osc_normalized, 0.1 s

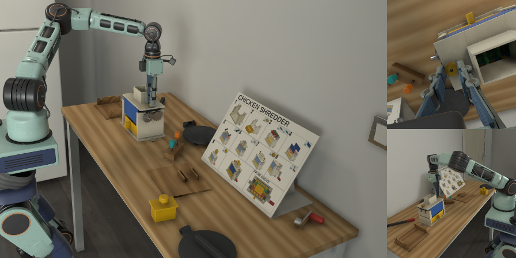R 530 91 173, 0 0 -100, 12 99 0, 24. Base. Camera -181 -1383 827, 48 77 -43, 86 -50 7

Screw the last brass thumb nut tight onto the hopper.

[-0.003, -0.001, 0.000, -0.004, -0.007, -0.089, 1.00, 0.000, 0.000, 0.000]
